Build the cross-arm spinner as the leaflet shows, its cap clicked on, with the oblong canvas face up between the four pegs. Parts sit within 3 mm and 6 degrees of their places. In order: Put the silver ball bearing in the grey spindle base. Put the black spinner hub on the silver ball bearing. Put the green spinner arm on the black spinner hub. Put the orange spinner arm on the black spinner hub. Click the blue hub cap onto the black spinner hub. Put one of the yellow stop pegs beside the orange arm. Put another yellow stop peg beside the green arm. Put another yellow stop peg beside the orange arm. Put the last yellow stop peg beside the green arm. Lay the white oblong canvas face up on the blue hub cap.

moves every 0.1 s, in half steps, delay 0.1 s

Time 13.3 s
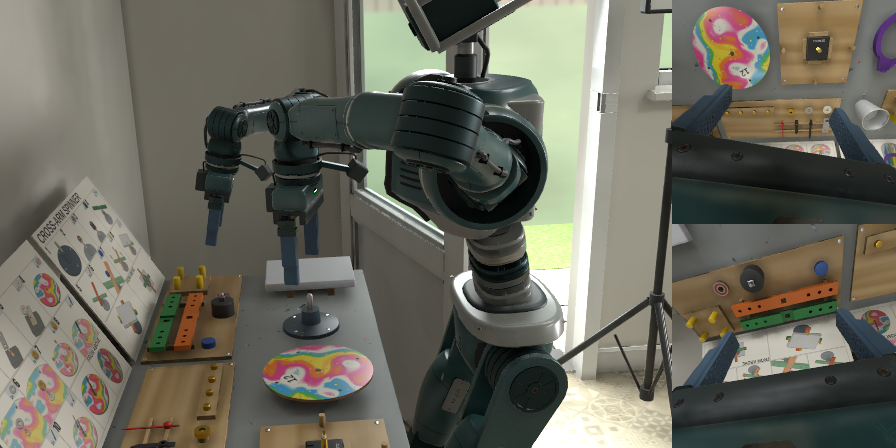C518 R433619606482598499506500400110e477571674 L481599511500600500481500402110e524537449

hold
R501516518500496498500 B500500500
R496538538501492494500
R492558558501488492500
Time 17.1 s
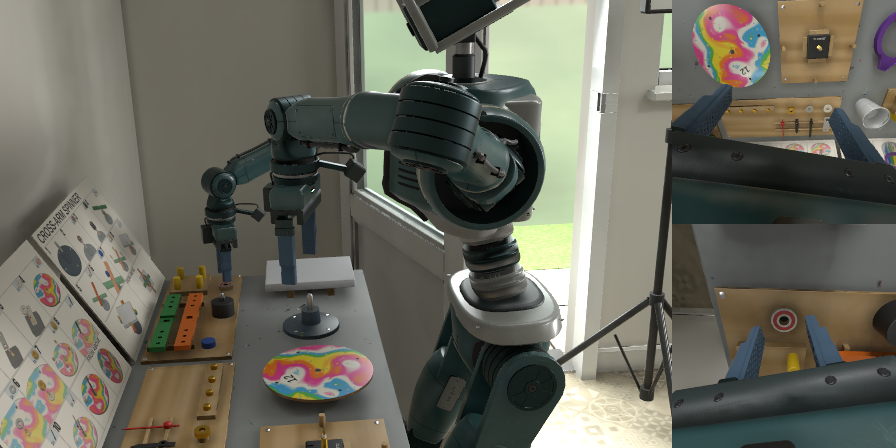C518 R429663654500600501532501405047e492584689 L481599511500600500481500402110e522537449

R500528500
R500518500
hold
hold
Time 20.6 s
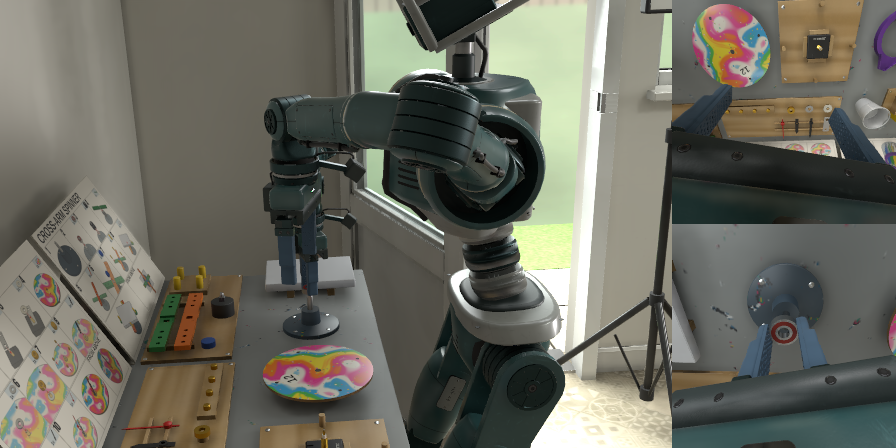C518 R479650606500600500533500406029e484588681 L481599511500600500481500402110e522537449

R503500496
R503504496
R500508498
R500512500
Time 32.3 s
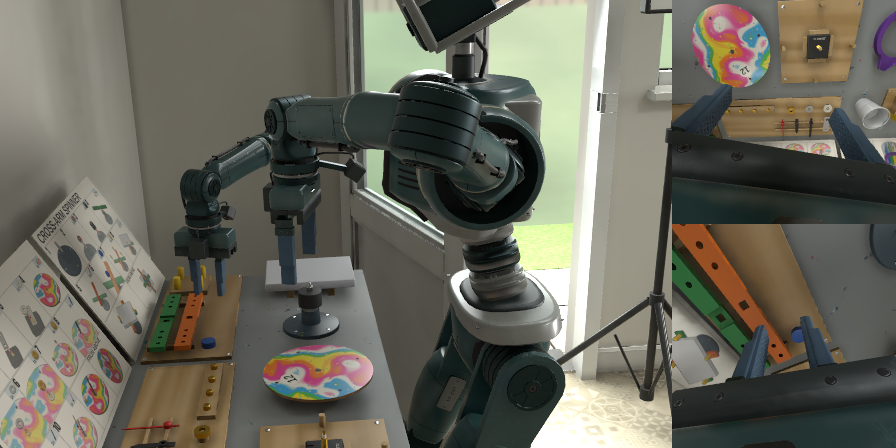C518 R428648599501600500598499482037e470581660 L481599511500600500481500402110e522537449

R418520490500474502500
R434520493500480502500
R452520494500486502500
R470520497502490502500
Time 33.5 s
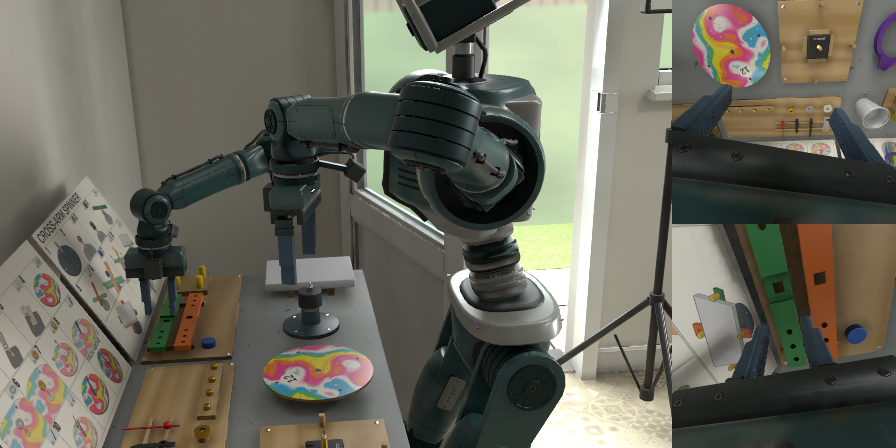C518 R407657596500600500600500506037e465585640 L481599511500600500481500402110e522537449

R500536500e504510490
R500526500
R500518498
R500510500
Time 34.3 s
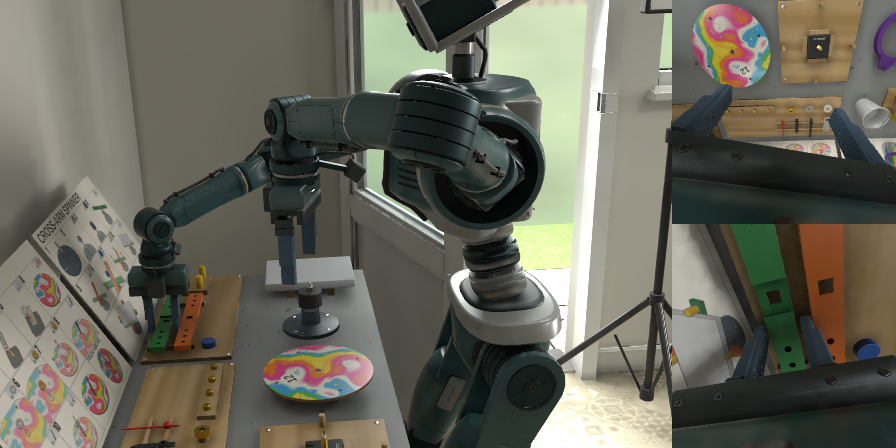C518 R407666596500600500600500506037e466589638 L481599511500600500481500402110e522537449

R500500500500500500500
hold
hold
hold
R504476501
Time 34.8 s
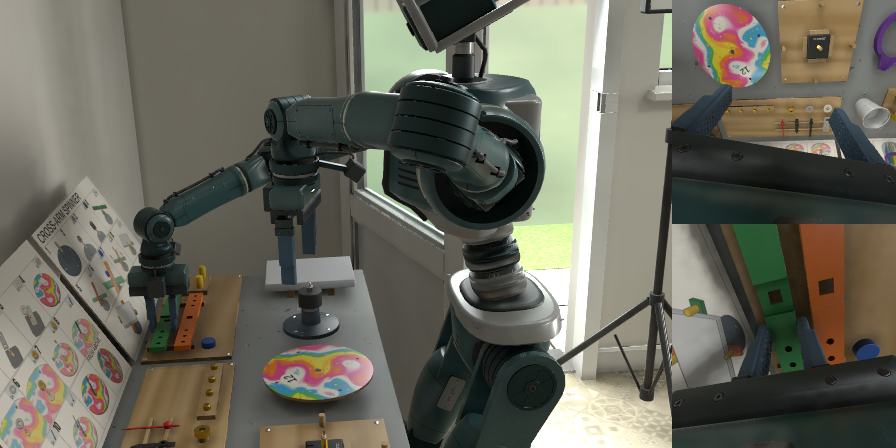C518 R407666596500600500600500507029e466589638 L481599511500600500481500402110e522537449

R512454500
R538450500
R569458501
R591466503e517482578
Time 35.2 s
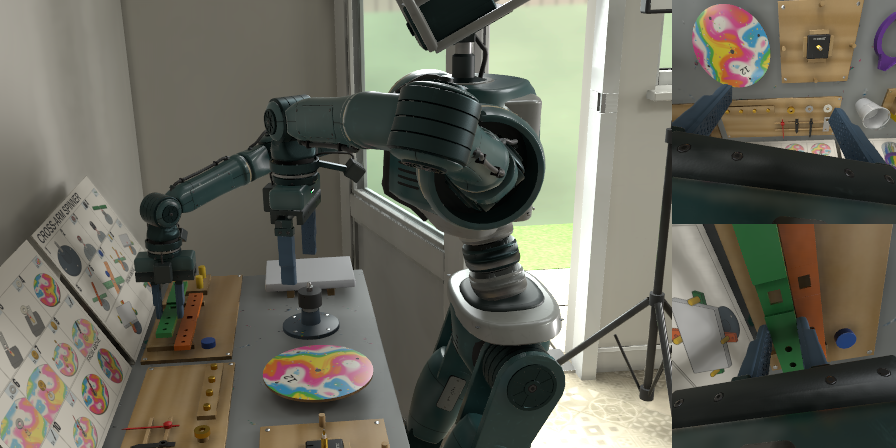C518 R413657596500600500600500507029e466586645 L481599511500600500481500402110e522537449

R603470501e519482570
R609472500e520482562
R611472501
R611472501
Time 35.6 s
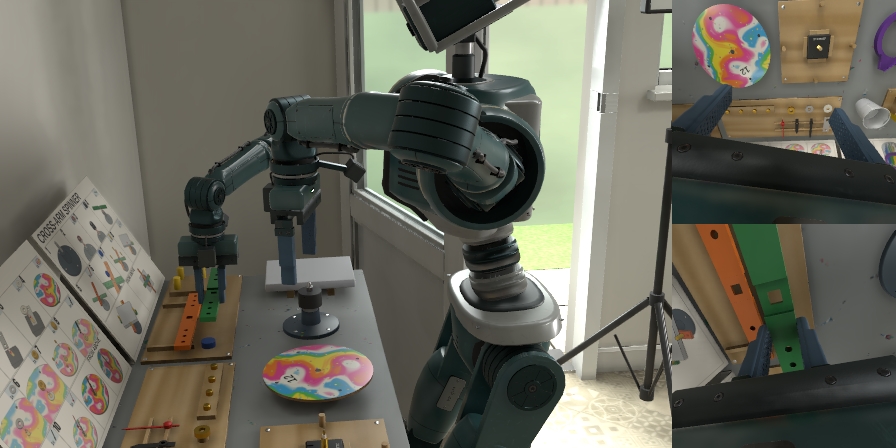C518 R438649597499600500600501507029e471581663 L481599511500600500481500402110e522537449

R609472500
R609472500
R608474500
R595478500
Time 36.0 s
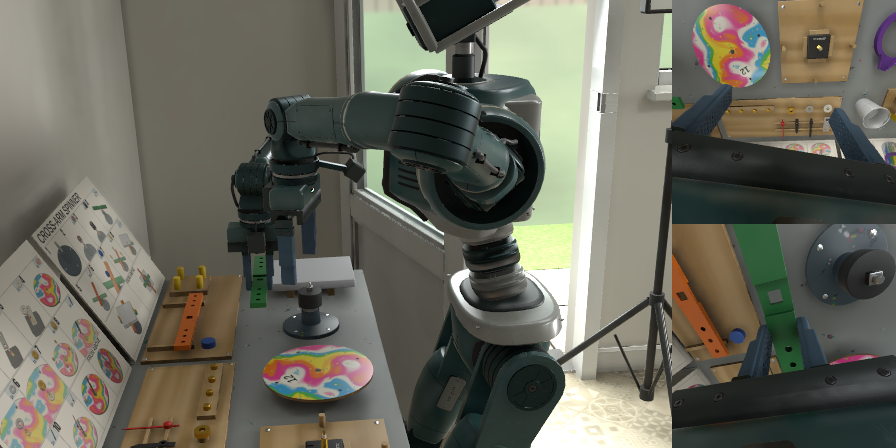C518 R458644597499600500600501507029e474580670 L481599511500600500481500402110e522537449

R579484501e505492509
R559498500
R536510500
R518512499
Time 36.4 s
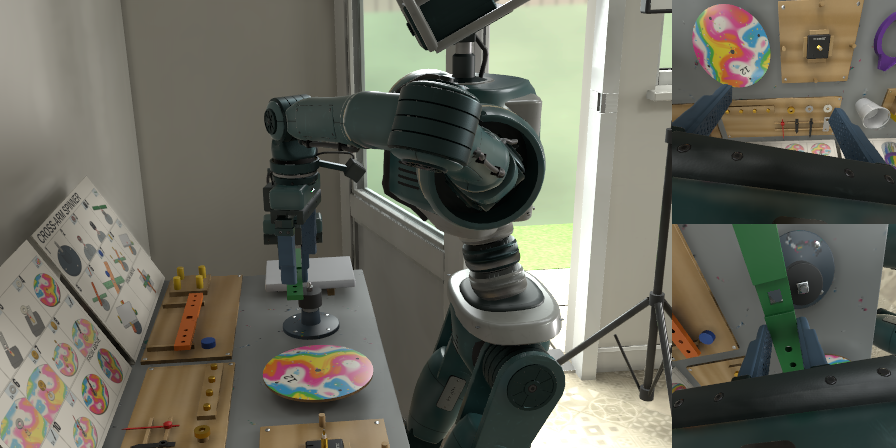C518 R474641597500600500600500507029e476579672 L481599511500600500481500402110e522537449

hold
hold
hold
R514502498
R527504496
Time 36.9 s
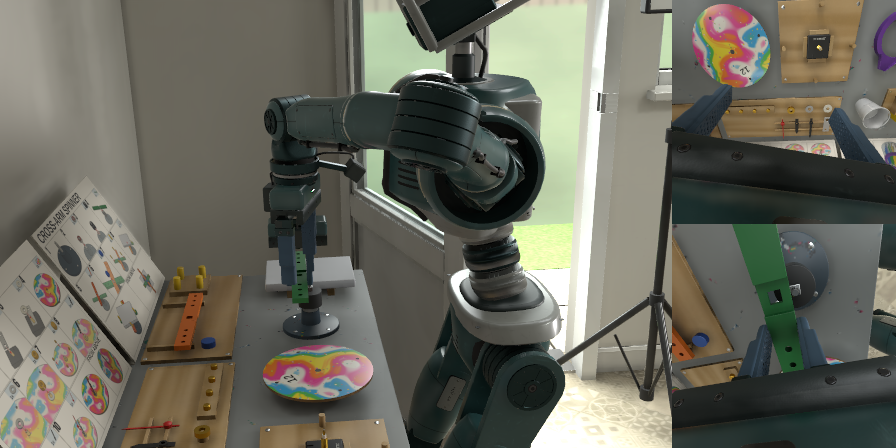C518 R475642597500600500600500507029e476580672 L481599511500600500481500402110e522537449

R525504496500498500500
R517504497
R507508497
R502512498
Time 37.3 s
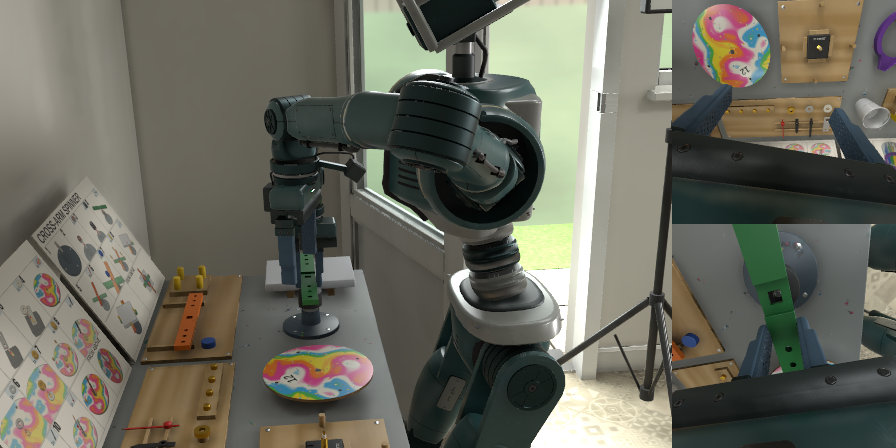C518 R480643596500600500600500507029e476582671 L481599511500600500481500402110e522537449

R500514500
R500514502
R500512502
R500512500
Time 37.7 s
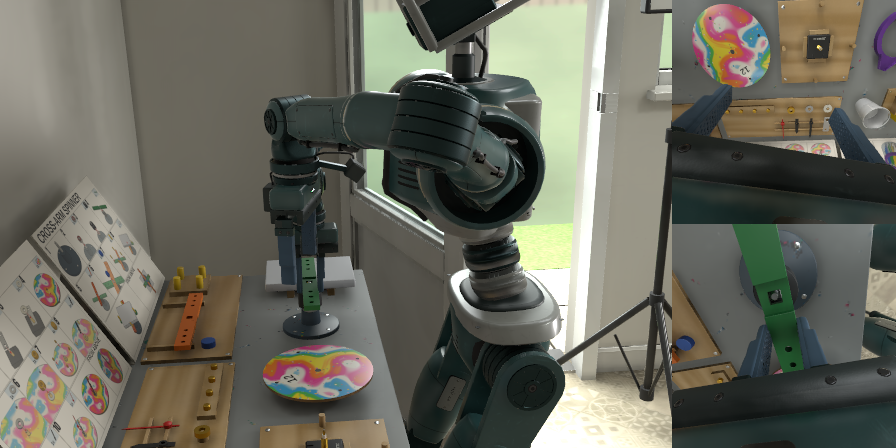C518 R480646596500600500600500507029e476583671 L481599511500600500481500402110e522537449

R498512500
R500512500
R500508500
hold
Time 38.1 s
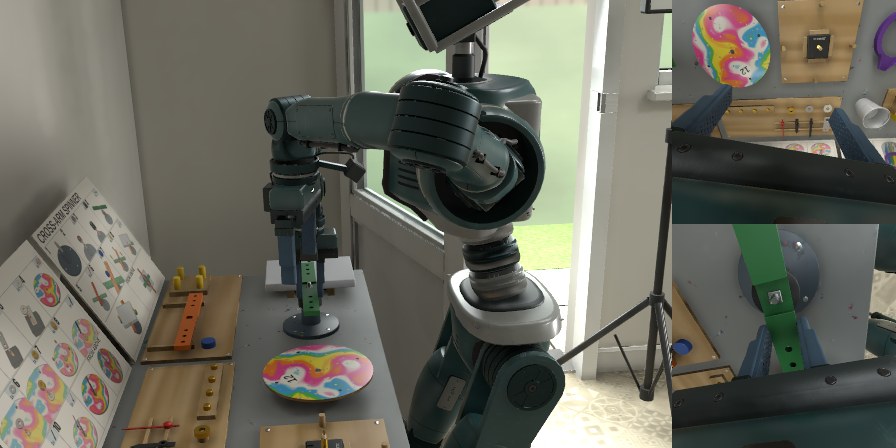C518 R480649596500600500600500507029e476585671 L481599511500600500481500402110e522537449

hold
R500500500500500500513
hold
hold
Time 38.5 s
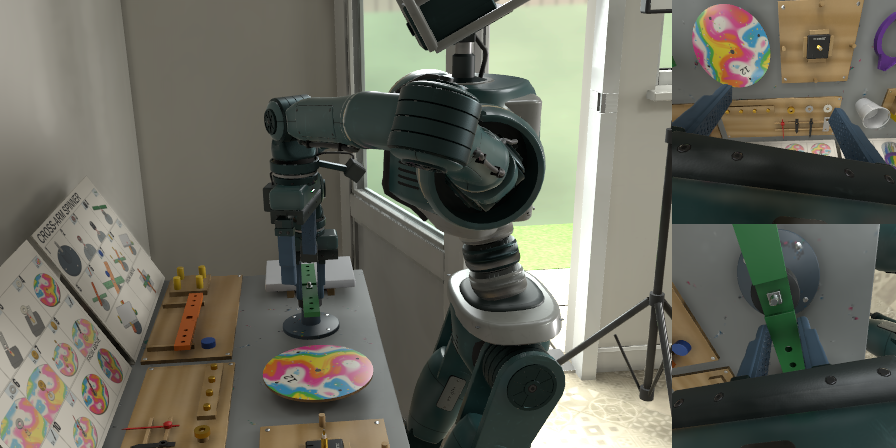C518 R480649596500600500600500507035e476585671 L481599511500600500481500402110e522537449

hold
hold
hold
R498478500
R492458501
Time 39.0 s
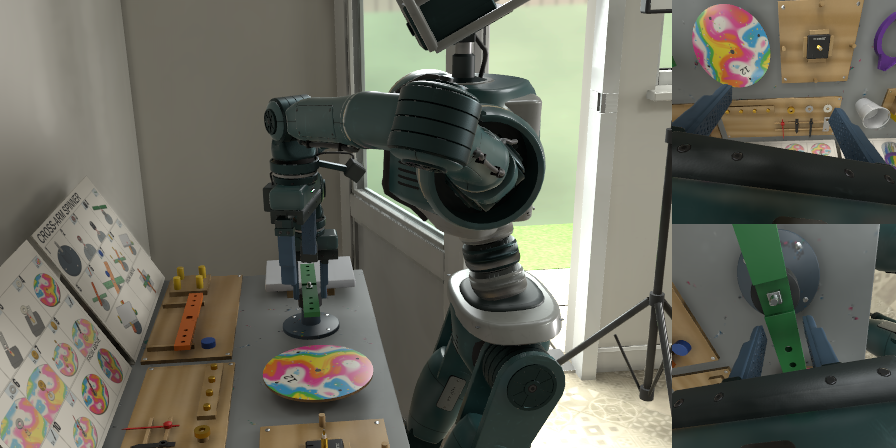C518 R480649596500600500600500507042e476585671 L481599511500600500481500402110e522537449

R469454501
R445466501
R419486500
R404506502
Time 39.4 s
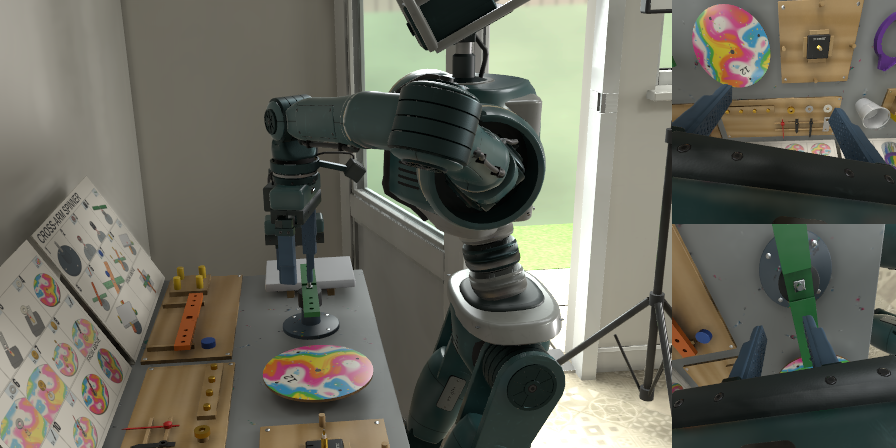C518 R471641596500600500600500507042e475580671 L481599511500600500481500402110e522537449

R398518501e490496486
R398524501e486496477
R396528503
R398530503
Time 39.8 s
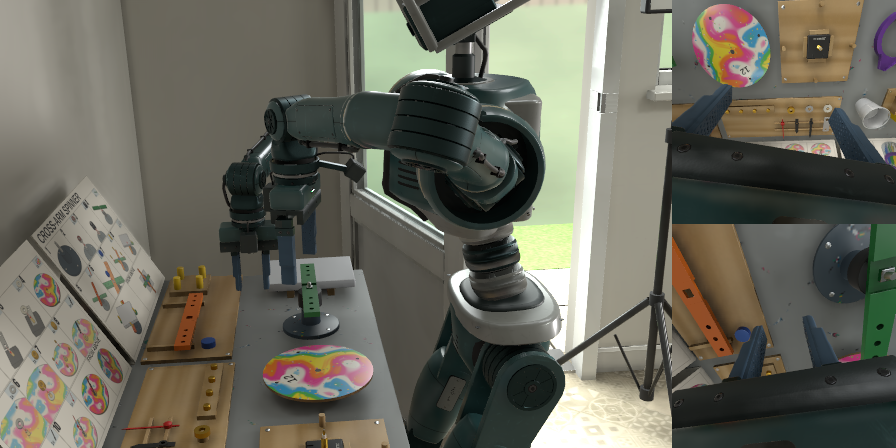C518 R449645597501600500600499507042e473579668 L481599511500600500481500402110e522537449

R400528501
R404526502
R416526502
R431524501
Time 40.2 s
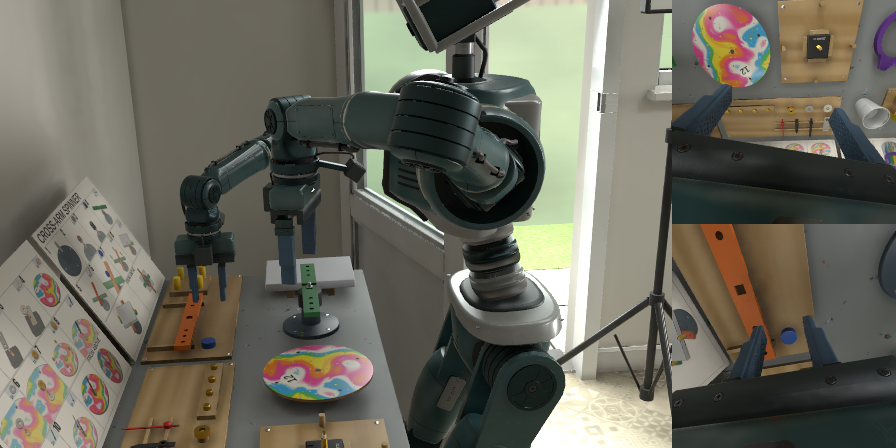C518 R429651597501600500600499507042e470582660 L481599511500600500481500402110e522537449

R451522500
R467522501
R484514501
hold
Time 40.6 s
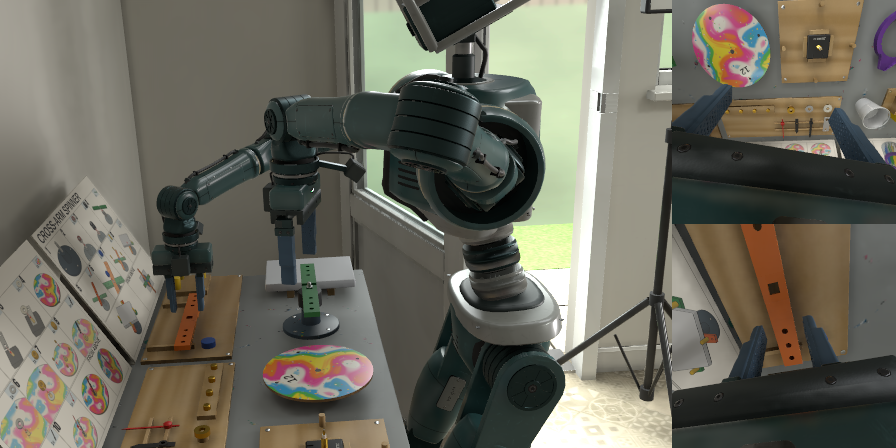C518 R419656597501600500600499507042e467584653 L481599511500600500481500402110e522537449

hold
hold
R498516500500502500500
R498532500
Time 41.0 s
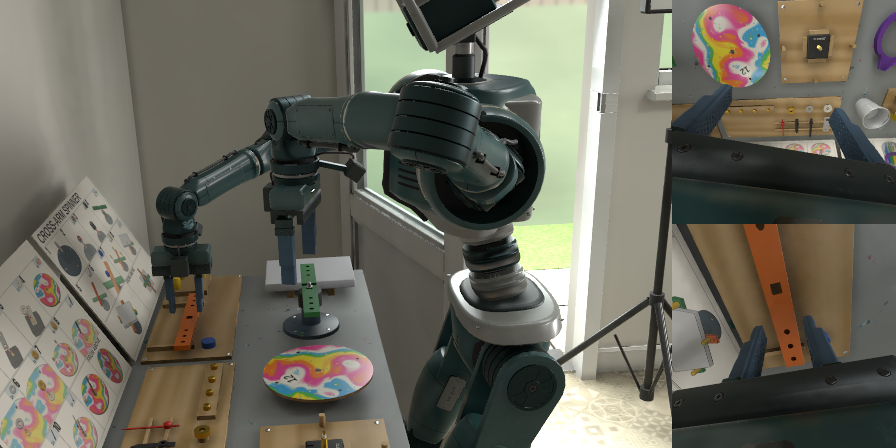C518 R419656597500600500600500507042e467584652 L481599511500600500481500402110e522537449

R500538500
R498534500
R500528500
R500518500
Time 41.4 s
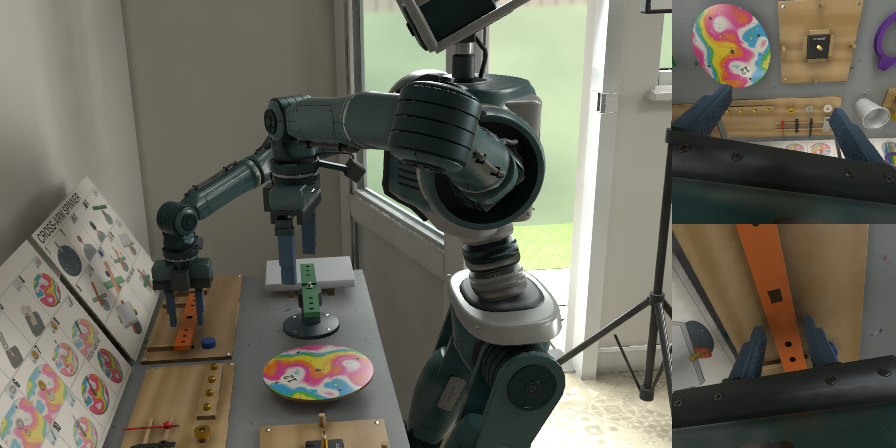C518 R419664597501600500600499507042e468588650 L481599511500600500481500402110e522537449

R500508500e498496498
hold
hold
R500500500500500502460
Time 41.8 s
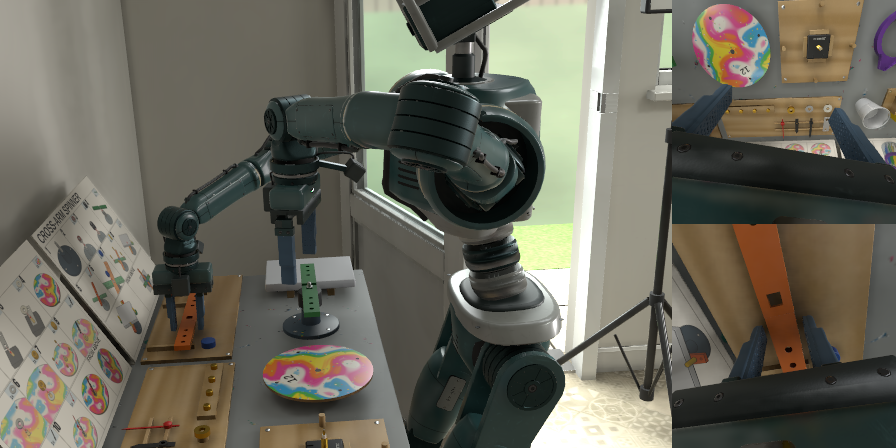C518 R419666597500600500600500507042e468588650 L481599511500600500481500402110e522537449

R500500500500500502460
R500500500500500500463
hold
hold
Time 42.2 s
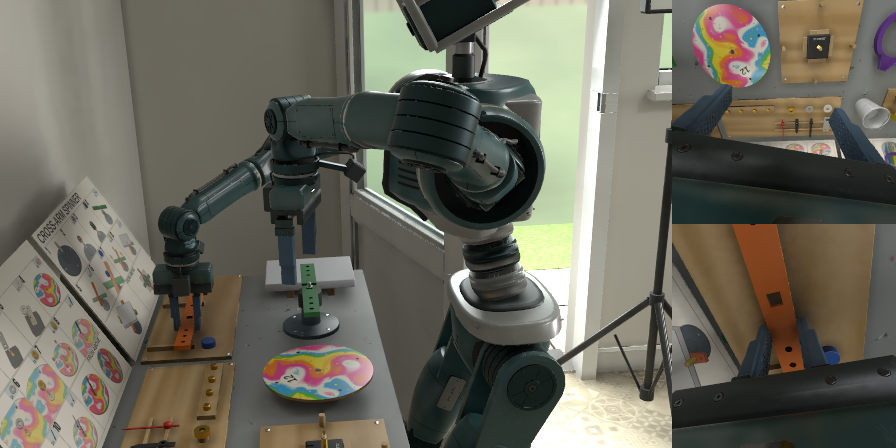C518 R419666597500600500600500507029e468588650 L481599511500600500481500402110e522537449

hold
R502476500
R506454501500502500500
R516450503500514500500
R528460503500528498500
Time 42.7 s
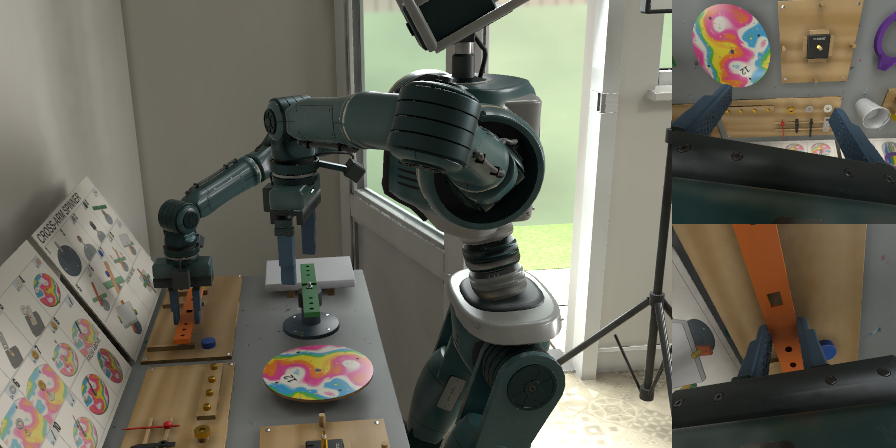C518 R419661597499600500600501506029e468586652 L481599511500600500481500402110e522537449

R534466506500534498500
R537472506500536500500
R542474505500538500500
R542474505500538498500
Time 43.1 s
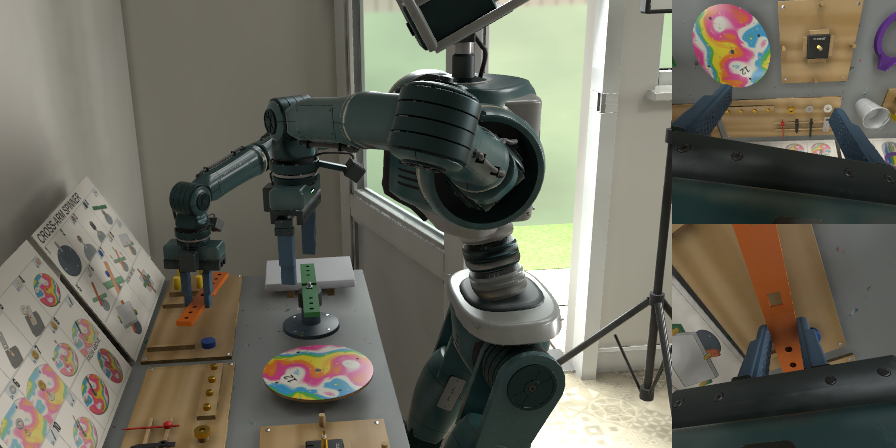C518 R426653598499600500598501482029e469583658 L481599511500600500481500402110e522537449

R539474507500538498500e508488524
R540474505500538500500e510486526
R540474505500536500500e510490524
R540474505498536498500e510490524
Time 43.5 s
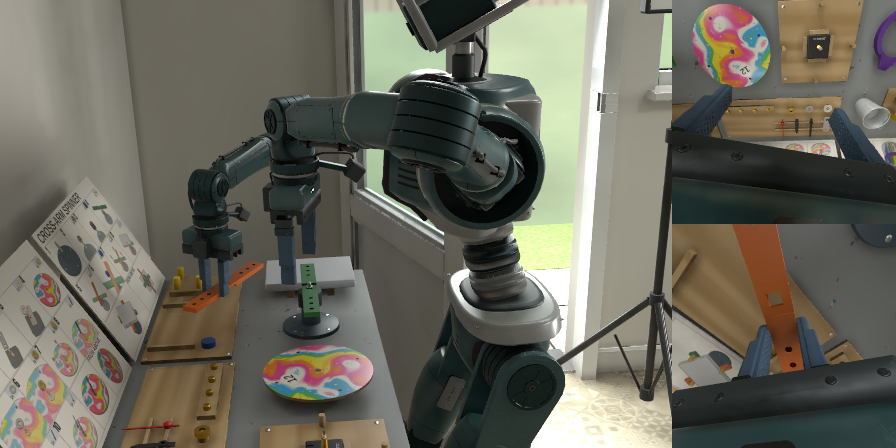C518 R435647599499600500589501455029e471581664 L481599511500600500481500402110e522537449

R541476507498538498500
R543480507500538498500
R544484505500538500500
R546488506500538500500
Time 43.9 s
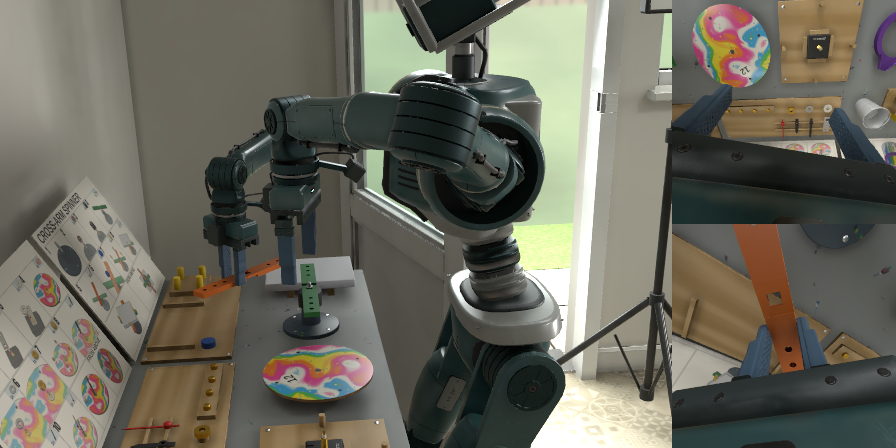C518 R444642601500600500573500432029e474579669 L481599511500600500481500402110e522537449

R548492506500538498500
R548494506498536498500
R548496506500536500500
R548498506500538500500
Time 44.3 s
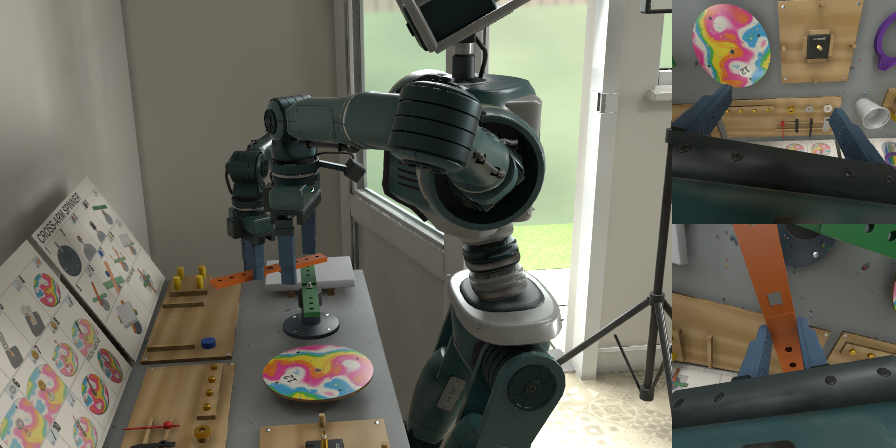C518 R454640602500600500551500414029e477580674 L481599511500600500481500402110e522537449

R548500506500538498500
R545500508498536498500
R543504507498538500500
R540510505500536500500
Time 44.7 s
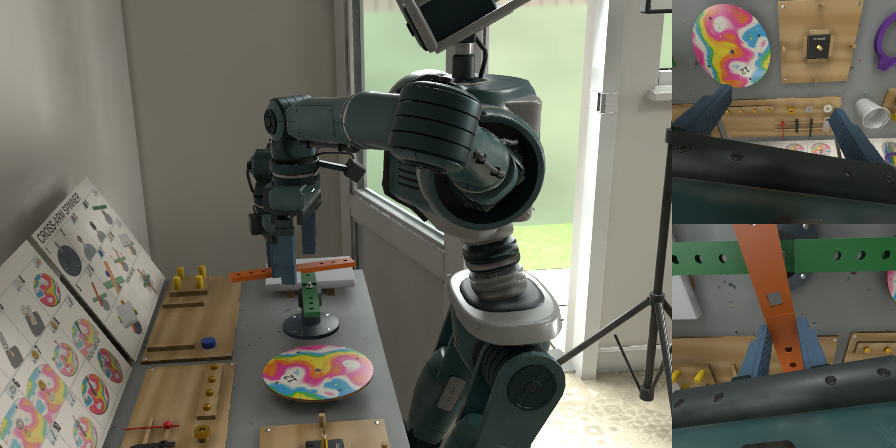C518 R464639604500600500525500403029e480581677 L481599511500600500481500402110e522537449

R530518503500522498500
R518526503500508498500e504506501
R506518501
hold
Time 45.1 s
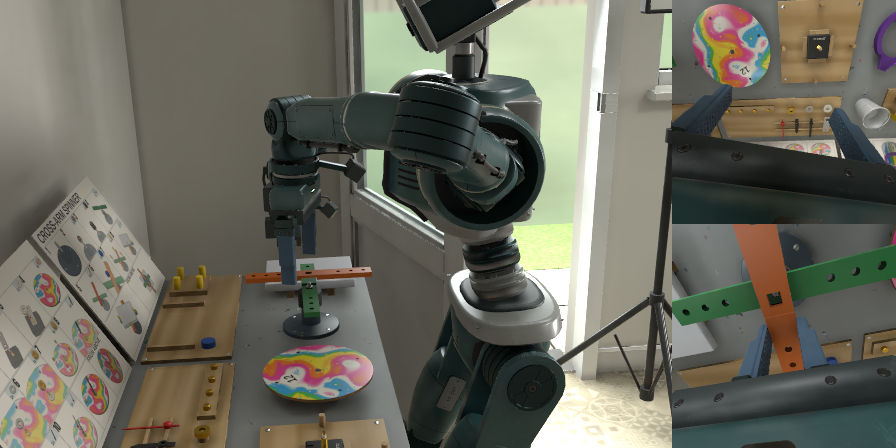C518 R471643605500600500507500400029e481584679 L481599511500600500481500402110e522537449

R500500500500500500500
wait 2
R498502500
R498506502
R498510500
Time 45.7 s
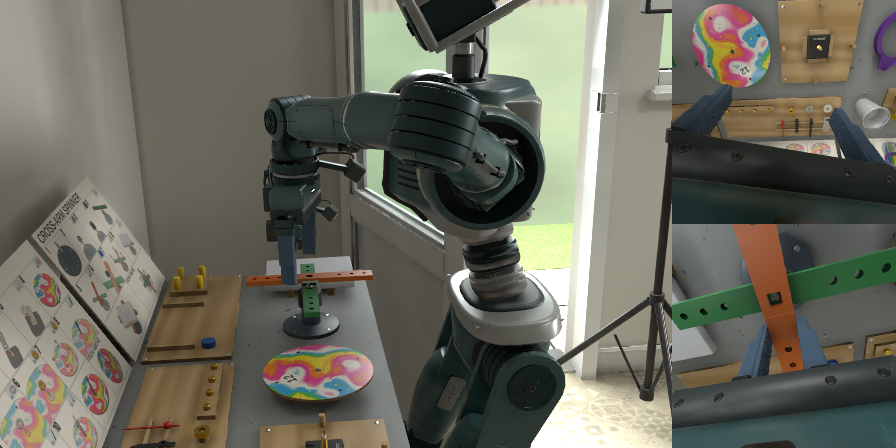C518 R471644605500600500507500400029e481584679 L481599511500600500481500402110e522537449

R500512500
R500510500
R500510500
R500510500
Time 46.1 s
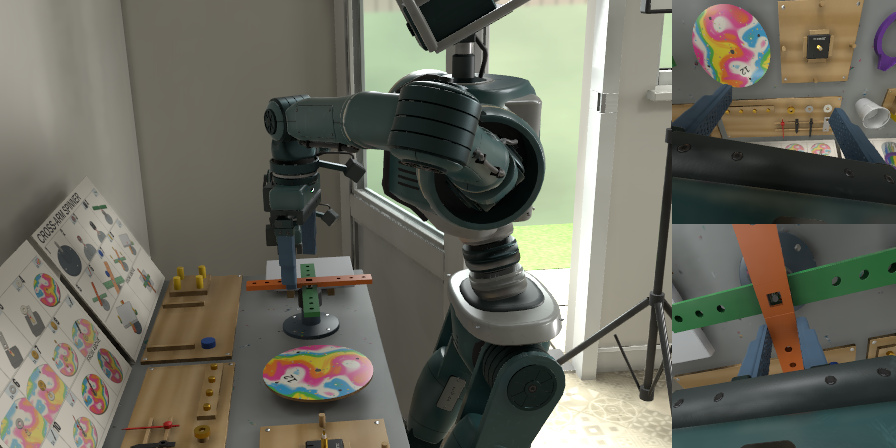C518 R470646605500600500507500400029e482585679 L481599511500600500481500402110e522537449

R500510500
R500510500
R500510500
R500506500
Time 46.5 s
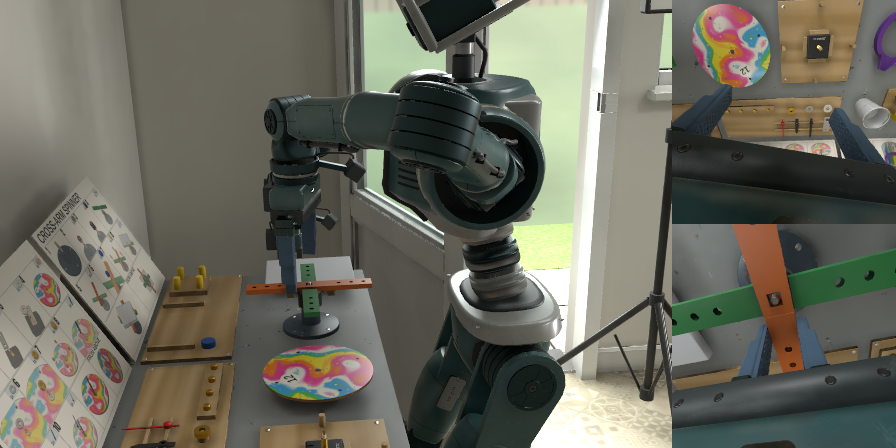C518 R470649605500600500507500400029e482586679 L481599511500600500481500402110e522537449

hold
hold
R500502500500500500513
hold
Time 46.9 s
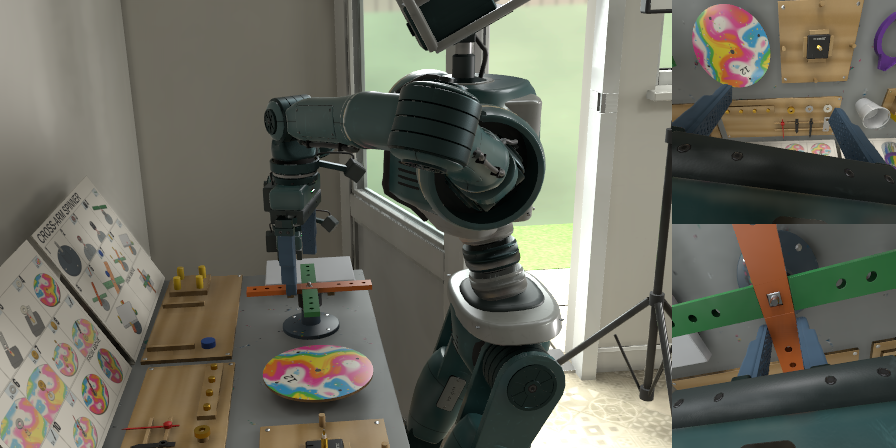C518 R470649605500600500507500400029e482586678 L481599511500600500481500402110e522537449

hold
hold
hold
hold
R498478500
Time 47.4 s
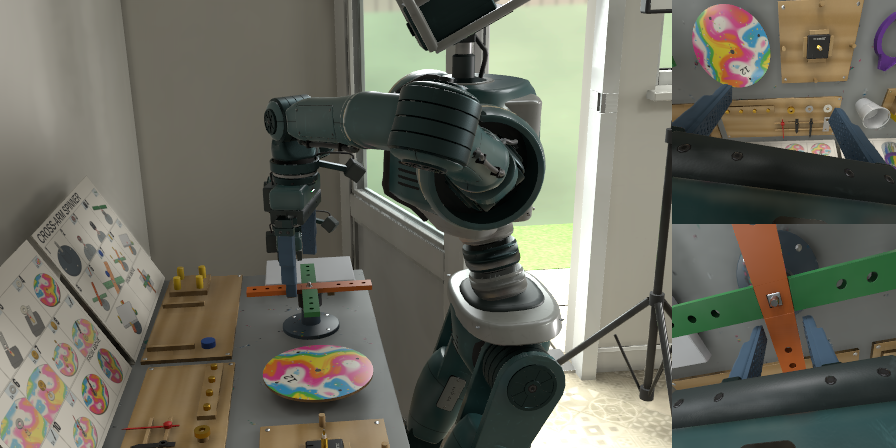C518 R470650605500600500507500400042e482586678 L481599511500600500481500402110e522537449

R492458497
R470462483500498500500
R444476470500494500500
R421488460500490500500
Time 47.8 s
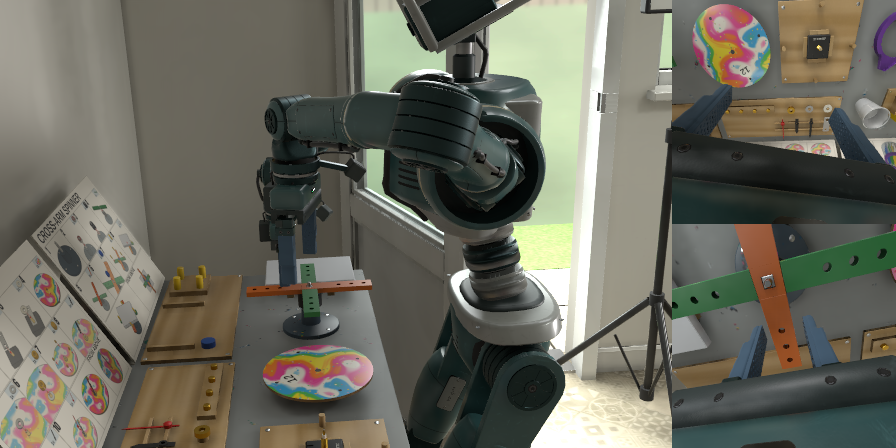C518 R466643602500600500509500400042e480584677 L481599511500600500481500402110e522537449

R410496454500490500500
R409502452500490500500e462494437
R412508455500490502500e466492437
R421530460500490502500
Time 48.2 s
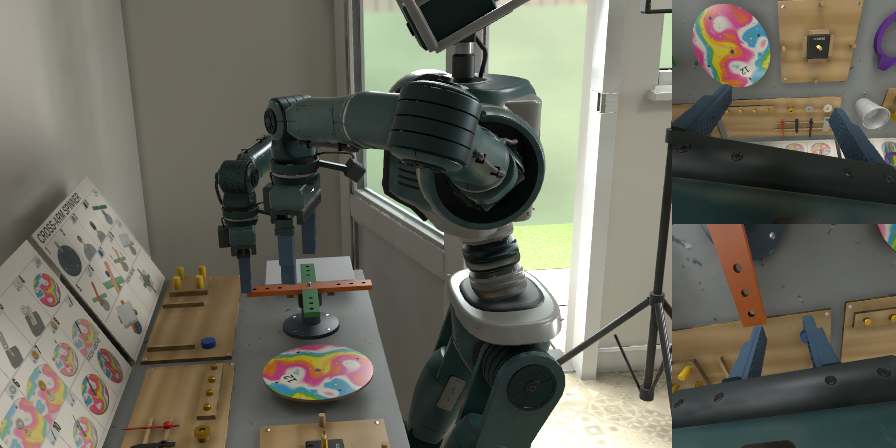C518 R447642592501600500516500401042e472583665 L481599511500600500481500402110e522537449

R433552466500490502500
R446558473500492502500
R457556479500494502500
R470546485500496502500
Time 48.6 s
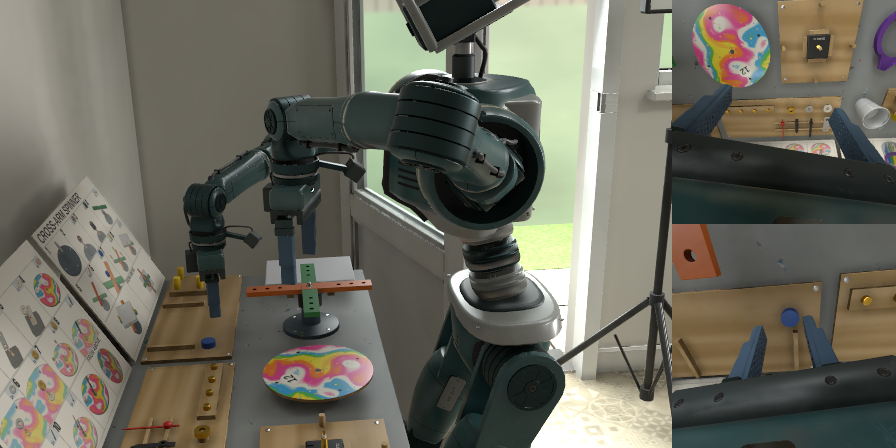C518 R434653585501600500522500402042e468586653 L481599511500600500481500402110e522537449

R481536491500496502500
R490520496
hold
hold
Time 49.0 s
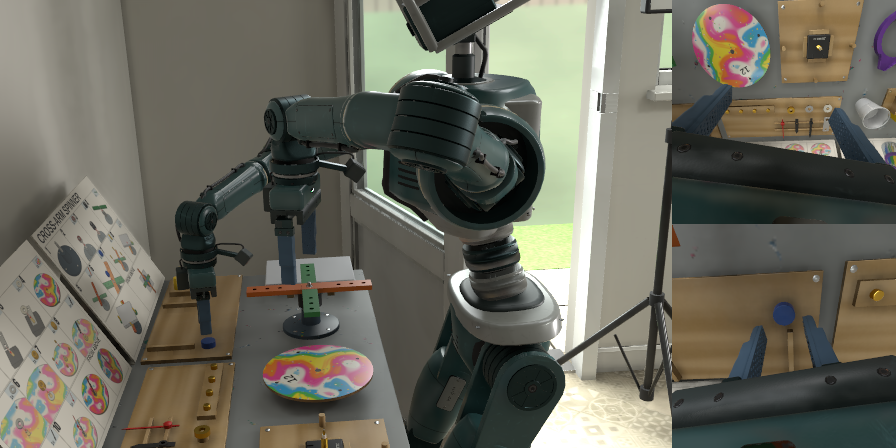C518 R430659584500600500524500403042e467589647 L481599511500600500481500402110e522537449

hold
R504514501
R506530499
R504536499
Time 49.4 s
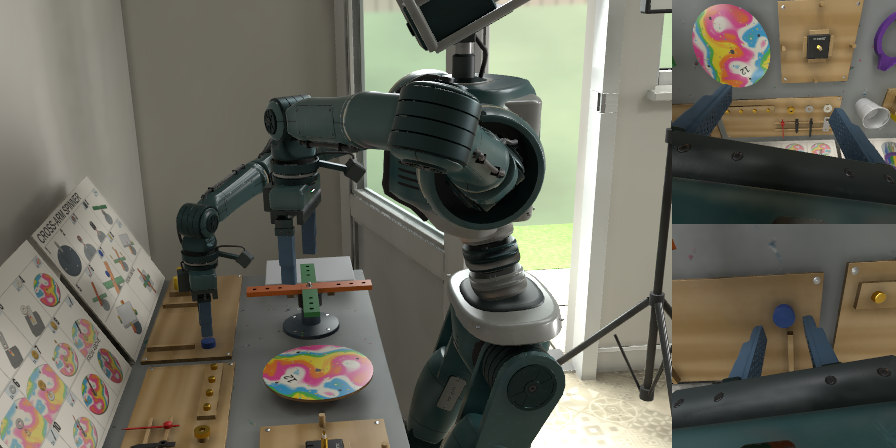C518 R431661584500600500524500403042e468590647 L481599511500600500481500402110e522537449

R500532500
R502524500
R500516500
R500508500
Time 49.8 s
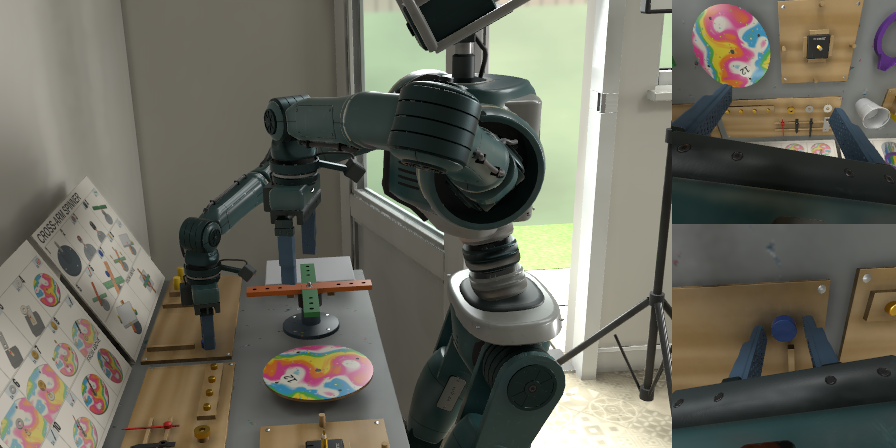C518 R431667584500600500524500403042e469593646 L481599511500600500481500402110e522537449

hold
hold
R500500500500500500460
R500500500500500500460
R500500500500500500460
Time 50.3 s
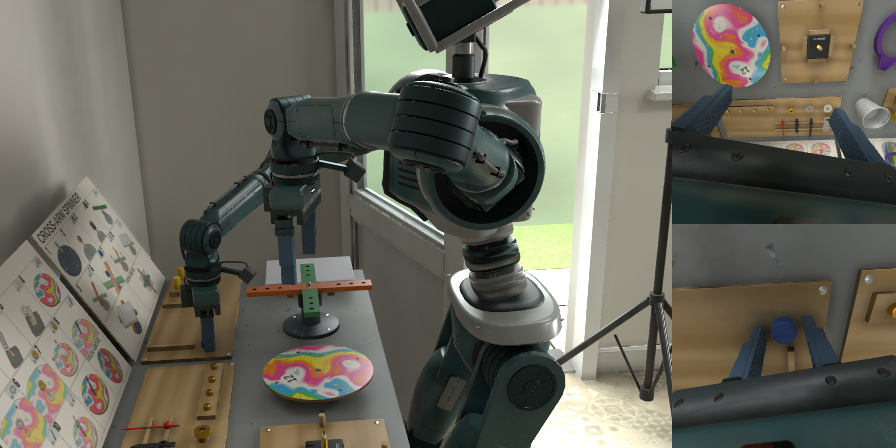C518 R431668584500600500524500403039e469594646 L481599511500600500481500402110e522537449

hold
hold
hold
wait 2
R502478500
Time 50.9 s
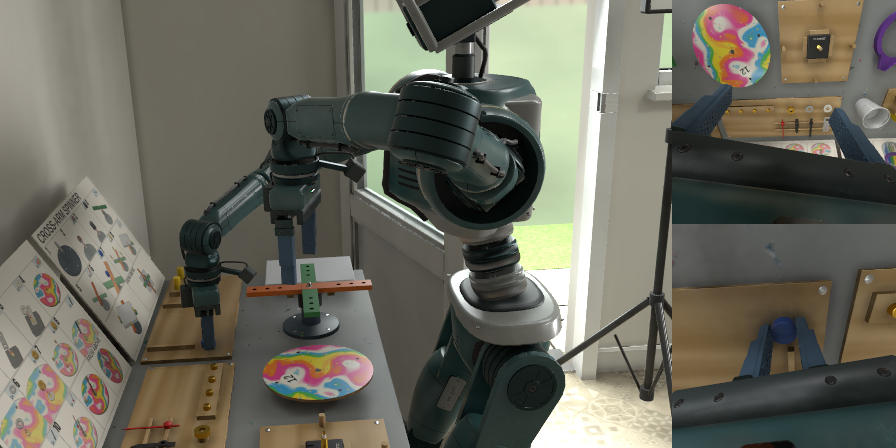C518 R431668584500600500524500403027e469594646 L481599511500600500481500402110e522537449

R506454503
R521434510e495464530
R538424517500498498500
R551420523500496498500
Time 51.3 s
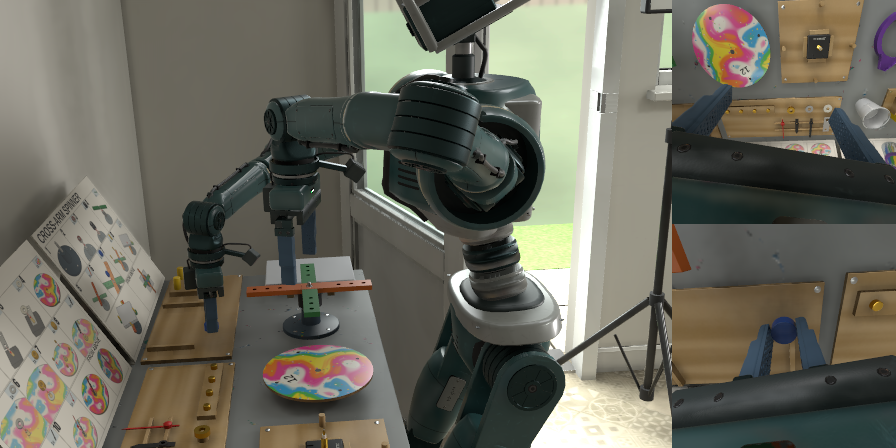C518 R434657585499600500525500403027e468590650 L481599511500600500481500402110e522537449

R559422524500496498500
R568440528500496500500
R576462533500496498500
R585478539500496498500
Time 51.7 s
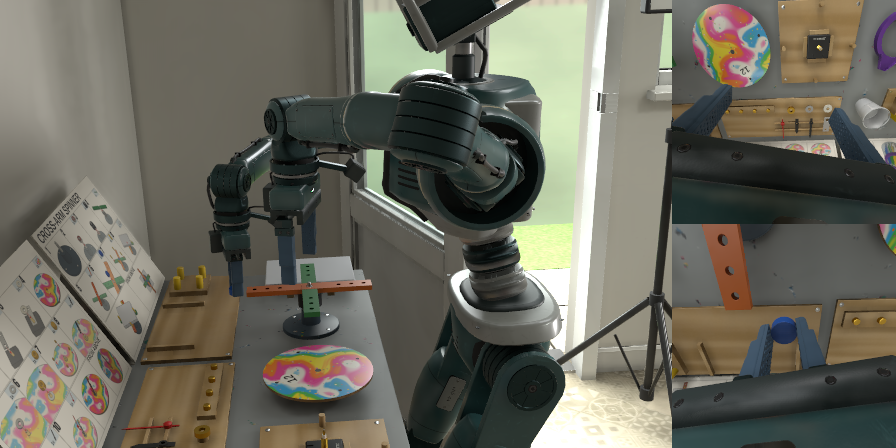C518 R447642591499600500528500404027e470583661 L481599511500600500481500402110e522537449

R591488540500496498500e529490556
R593494540500496498500
R591496540500496498500
R580502534500496498500
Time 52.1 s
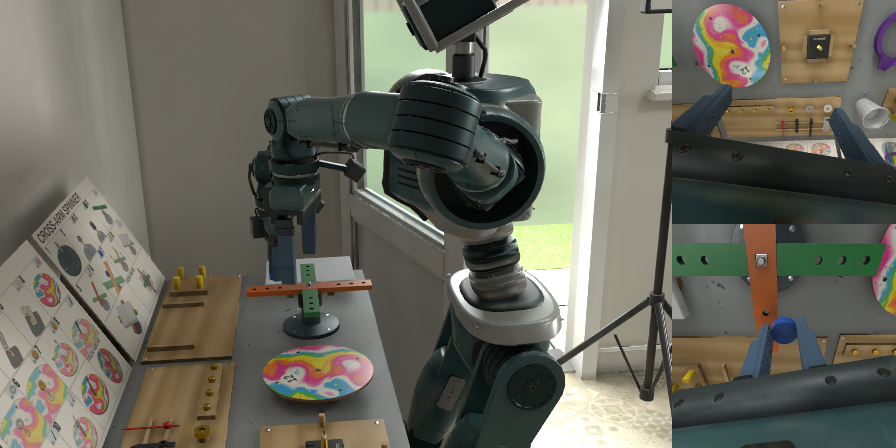C518 R466639600499600500530500405027e476581673 L481599511500600500481500402110e522537449

R566506529
R545514520502498498500
R527520511
R512514504
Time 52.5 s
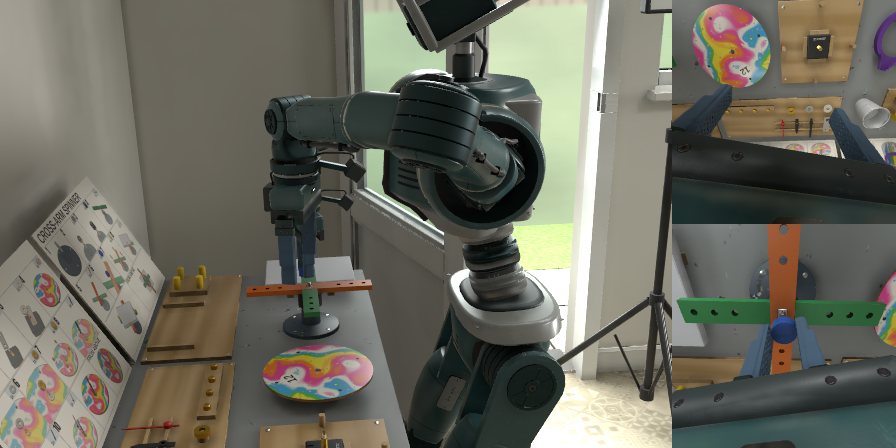C518 R479641605500600500532500405027e482582680 L481599511500600500481500402110e522537449

hold
hold
R500502500
R500506500
R500508502
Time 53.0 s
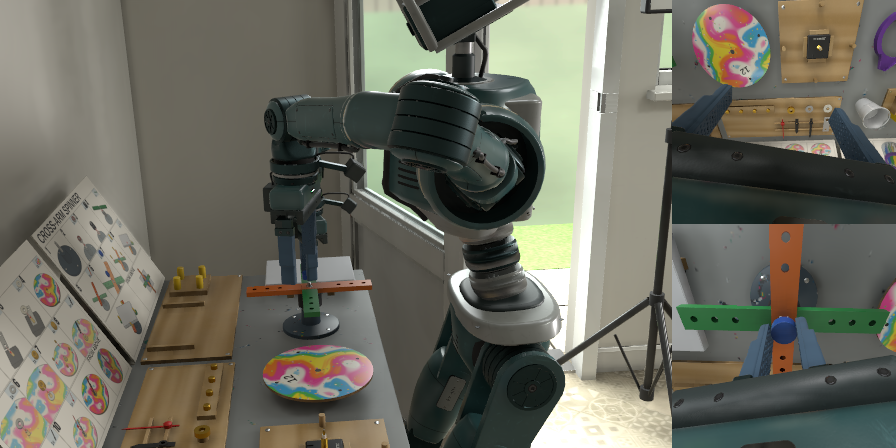C518 R480642605500600500532500405027e483583680 L481599511500600500481500402110e522537449

R498508502
R498510500
R500510500
R500508500
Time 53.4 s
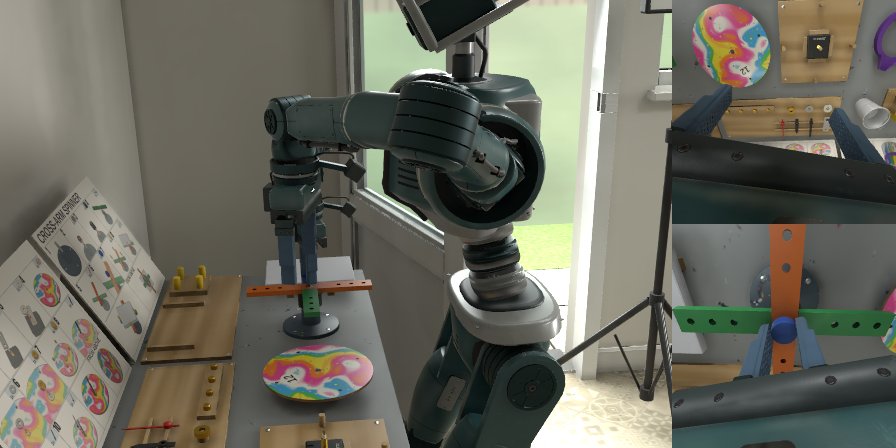C518 R479645606500600500532500405027e483584680 L481599511500600500481500402110e522537449

R500508500
R500510500
R500510500
R500510500
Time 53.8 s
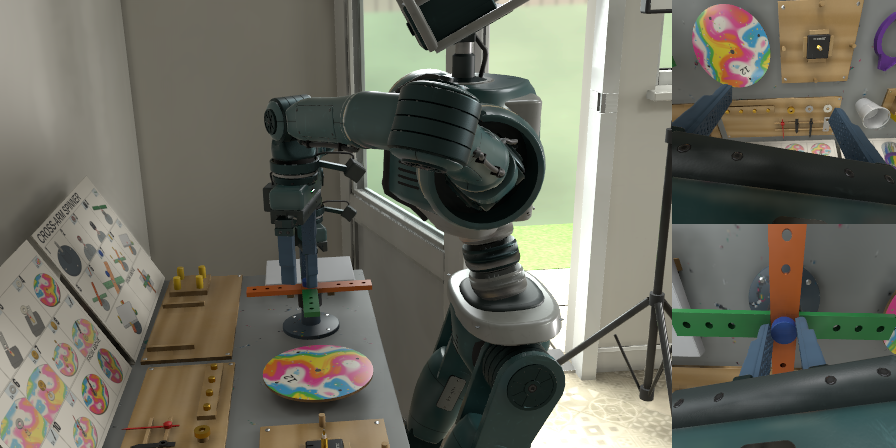C518 R479646606500600500532500405027e483585680 L481599511500600500481500402110e522537449

R500512500
R500516500
R500514500500500500500
R500500500
hold
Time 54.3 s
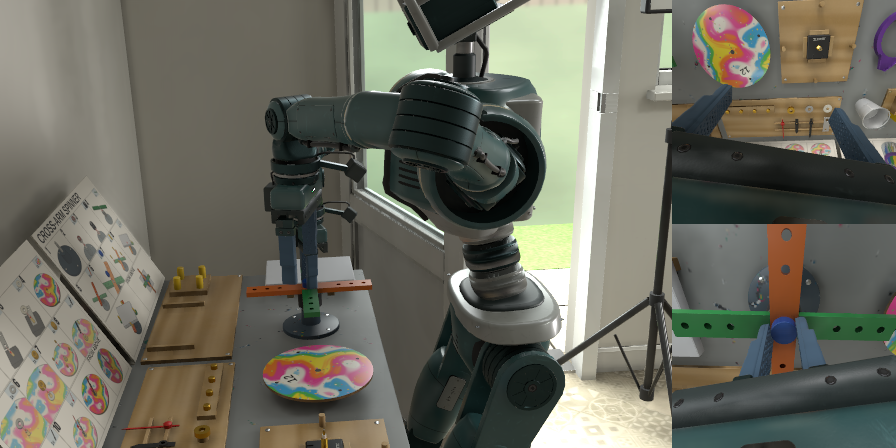C518 R479647605500600500533500405027e483586680 L481599511500600500481500402110e522537449

hold
hold
hold
hold
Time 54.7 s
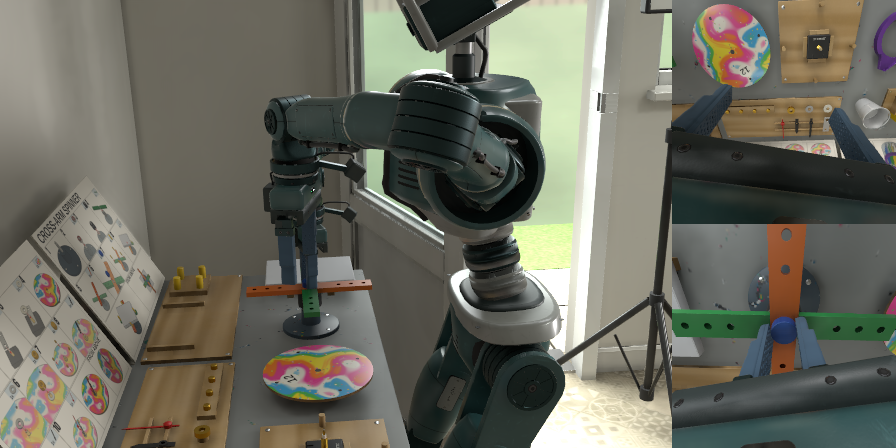C518 R479647605500600500532500405027e483586680 L481599511500600500481500402110e522537449

R500498500
R500496500
hold
R500496500
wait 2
